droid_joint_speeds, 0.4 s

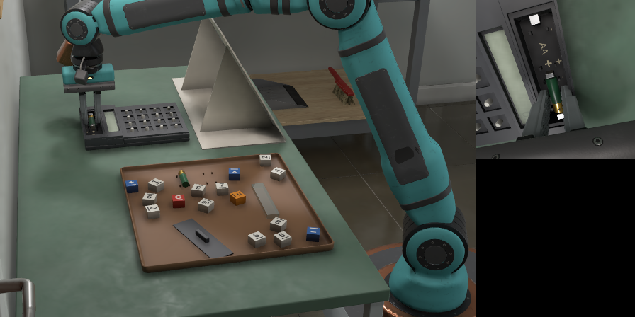R joints 23 21 85 0 74 65, 793 -313 29, 0 0 -100, 100 3 0, 17. Base. Camera 821 1364 791, -19 -86 -46, -98 21 2

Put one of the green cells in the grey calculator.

[0.00, 0.00, 0.00, 0.00, 0.00, 0.00, 0.74, 0.000, 0.000, 0.000]
